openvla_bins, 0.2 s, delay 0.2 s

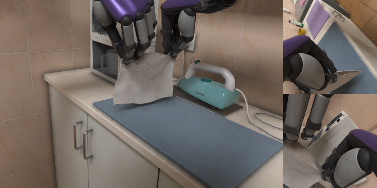R 104 -163 839, -13 71 70, -59 -62 52, 0, tips 28 61 216, 36 85 219, 8 83 217, -22 88 213, -48 92 191. L -49 -122 717, 9 71 69, -71 -45 55, 0, tips 26 -72 216, 36 -97 219, 7 -95 218, -21 -92 213, -48 -95 191. Camera 1204, 7 -93 -37

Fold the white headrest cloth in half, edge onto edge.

128 128 128 128 128 128 0 128 128 128 128 128 128 128 128 128 128 128 128 128 128 128 128 128 128 128 128 128 0 128 128 128 128 128 128 128 128 129 128 128 128 128 128 128
